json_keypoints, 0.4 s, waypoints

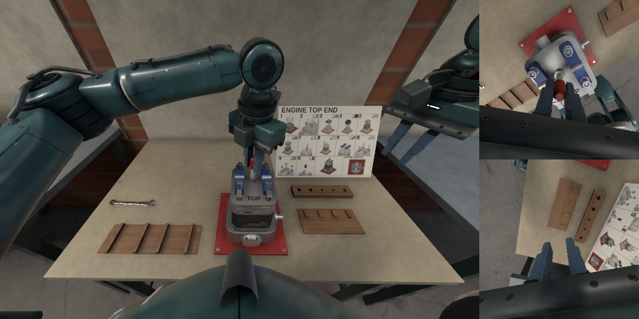R 374 -331 317, 1 0 -100, 87 49 1, 23. L 392 -32 269, 0 -1 -100, -71 -70 0, 17. Base. Head 0 41. Camera 113 0 528, 75 0 -66, 0 -100 0
{"right": {"points": [372.4, -331.4, 436.6, 355.0, -341.5, 316.4, 392.2, -320.7, 316.8]}, "left": {"points": [392.0, -31.7, 389.1, 378.7, -45.4, 269.2, 405.1, -19.4, 269.0]}, "base": [0.0, 0.0, 0.000], "head": [-0.001, 0.719]}

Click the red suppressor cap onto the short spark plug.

{"right": {"points": [372.4, -331.4, 436.5, 354.9, -341.5, 316.3, 392.2, -320.7, 316.7]}, "left": {"points": [391.7, -31.2, 384.5, 384.6, -39.4, 264.5, 398.9, -25.4, 264.4]}}
